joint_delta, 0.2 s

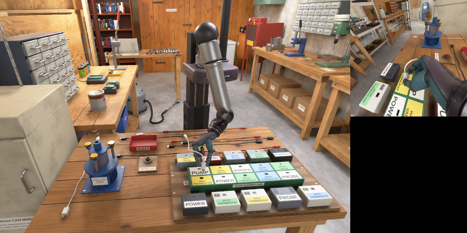R joints 25 73 17 94 -128 58 -150, 606 -223 121, 67 -15 -73, -19 -98 4, 5, tips 15 33 124, 16 61 125, 6 45 62, -10 43 56, -22 42 51. Torso joints 905. Base. Camera 1221 -490 670, -87 21 -45, 25 97 -1

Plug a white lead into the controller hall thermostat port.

R499536485471468499520495t502515495i502486495m500499501r500500500l501499500
